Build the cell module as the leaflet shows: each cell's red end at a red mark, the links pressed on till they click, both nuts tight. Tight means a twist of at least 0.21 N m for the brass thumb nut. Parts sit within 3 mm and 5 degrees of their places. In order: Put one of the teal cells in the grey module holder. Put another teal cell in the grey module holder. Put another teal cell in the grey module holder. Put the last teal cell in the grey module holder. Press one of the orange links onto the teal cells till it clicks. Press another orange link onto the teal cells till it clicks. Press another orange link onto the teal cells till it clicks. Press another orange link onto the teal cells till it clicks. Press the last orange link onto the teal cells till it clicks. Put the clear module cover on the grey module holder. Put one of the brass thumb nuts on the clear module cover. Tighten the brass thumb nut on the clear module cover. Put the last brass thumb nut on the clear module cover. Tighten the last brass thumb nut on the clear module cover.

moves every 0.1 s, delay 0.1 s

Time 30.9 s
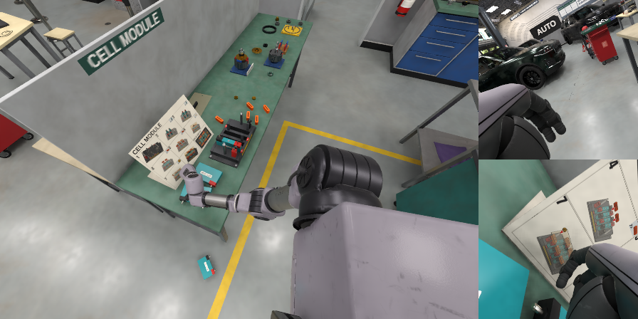C559 R436721357518591538417494555035t516510618i523575610m505543574r489540566l473538559e519653297 L468684170473594519595529491042t515482624i523425625m505425625r487424622l466424609e581623148

Rt500510496i500495500
Rt500511499i500496500
Rt500505499
hold
Rt500501500i500499500
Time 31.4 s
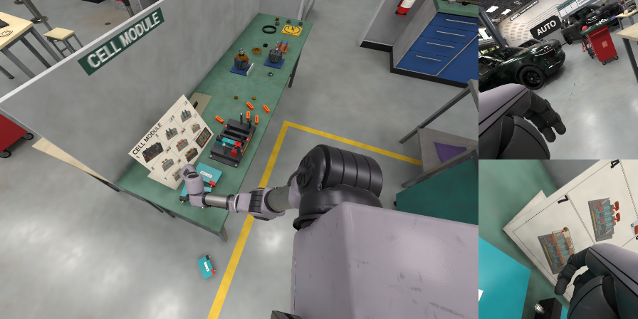C559 R436722357518591538417494555015t516525609i523566610m505543574r489540566l473538559e519653297 L468684170473594519595529491042t515482624i523425625m505425625r487424622l466424609e581623148

hold
Rt500502500
Rt500500499i500498499
Rt500503499i500496498m500500498r500500499l500500499
Rt500502500i500501500m500501500r500500501l500500501
R500500499i500502501m500500501r500500501l500500501
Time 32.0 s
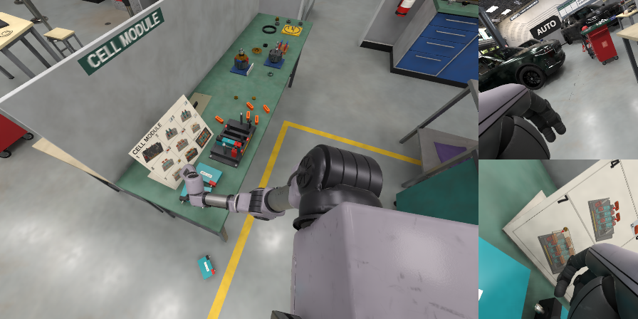C559 R436722357518591538417494555011t516527608i522563609m505543573r489540565l473538559e519653297 L468684170473594519595529491042t515482624i523425625m505425625r487424622l466424609e581623148

Rm500500501
hold
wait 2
R500506500500501500500
R500511500
R500512500501501500500
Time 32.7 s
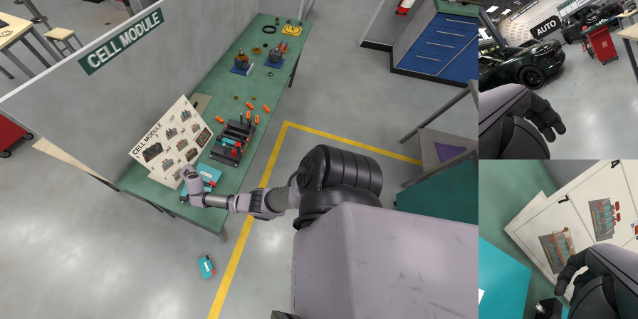C559 R437722357518591538417494555011t516528608i523565610m505544574r489540566l473538560e519653297 L468684170473594519595529491042t515482624i523425625m505425625r487424622l466424609e581623148

R500510500
R500509500
R500509500
R500509500
R500508500
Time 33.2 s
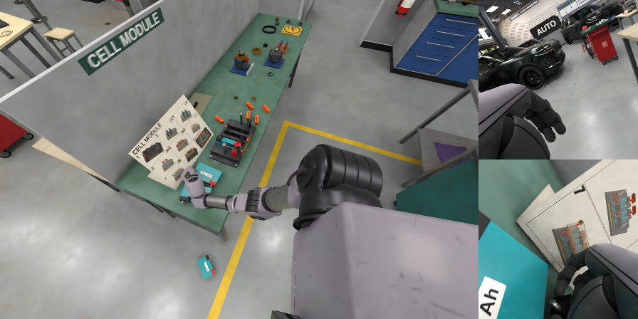C559 R437728357519590538417493556011t516528608i523565610m505544574r489540566l473538560e516653297 L468684170473594519595529491042t515482624i523425625m505425625r487424622l466424609e581623148

R500505501
hold
R501502500
Rt500502500i500498500
Rt500505500i500495500
hold
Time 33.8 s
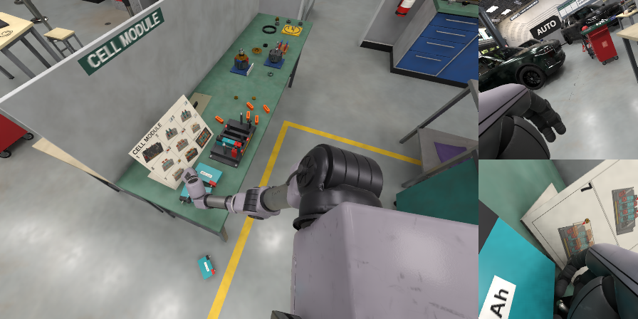C559 R436730357518590539417493556010t516529608i522564609m505543574r489540566l473538560e515652298 L468684170473594519595529491042t515482624i523425625m505425625r487424622l466424609e581623148

Ri500495500
Rt500502500i500495500
Ri500495500
Rt500502500i500496500
Rt500503500i500496500
